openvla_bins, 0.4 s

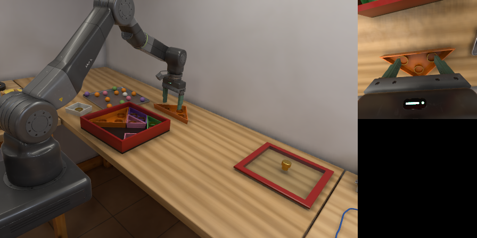R -33 -74 1230, -10 89 44, -70 -38 60, 90. Base. Camera 538, 9 -89 -44

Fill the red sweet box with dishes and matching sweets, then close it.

128 135 132 127 128 127 208 128 128 128
